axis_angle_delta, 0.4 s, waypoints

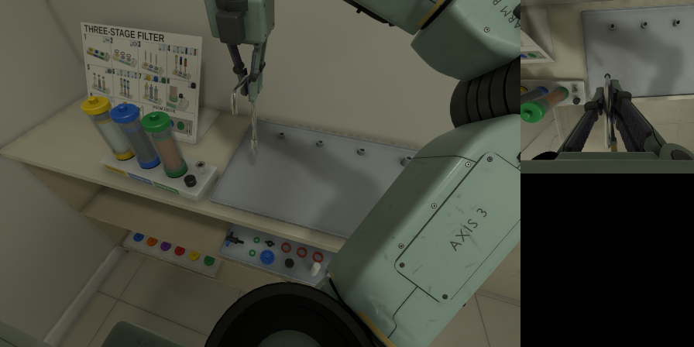R 602 165 1120, 15 -2 -99, -5 -100 1, 9. Base. Head 18 49. Camera 230 24 1328, 62 20 -75, 31 -95 0

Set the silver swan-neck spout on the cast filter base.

position: -4.3 10.5 0.5; rotation: 0.37 0.82 -0.44 0.8; gripper: 0.0
base: 0.0 0.0 0.0
head: 0.0 -0.1
